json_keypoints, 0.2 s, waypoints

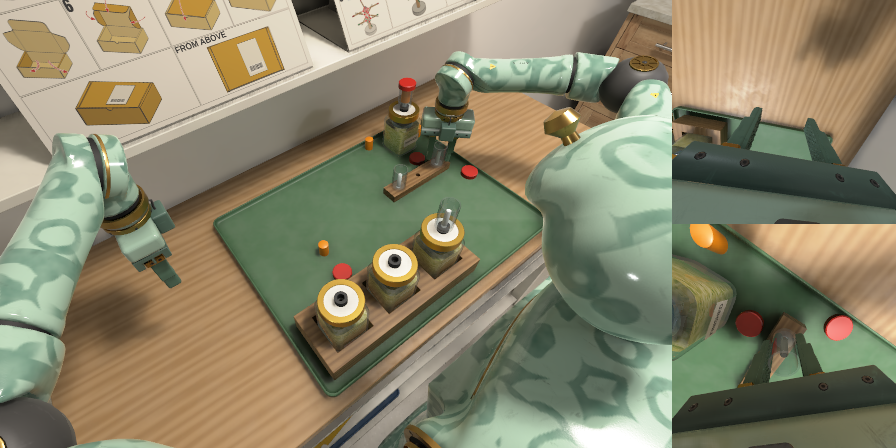R 546 -332 54, 1 1 -100, -71 -70 -1, 33. L 551 319 180, 0 1 -100, 100 -1 0, 60. Base. Camera 135 260 662, 51 -34 -79, -59 -80 -4
{"right": {"points": [545.4, -332.3, 174.4, 564.7, -313.1, 54.7, 527.2, -350.0, 54.2]}, "left": {"points": [551.3, 317.6, 299.7, 591.4, 318.6, 179.7, 511.5, 319.1, 179.6]}, "base": [0.0, 0.0, 0.000]}

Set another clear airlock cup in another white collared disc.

{"right": {"points": [543.4, -317.9, 218.4, 561.5, -299.4, 98.6, 525.8, -334.2, 98.2]}, "left": {"points": [551.0, 317.1, 299.7, 591.4, 318.6, 179.9, 511.5, 319.0, 179.6]}, "base": [0.1, 0.0, 0.000]}
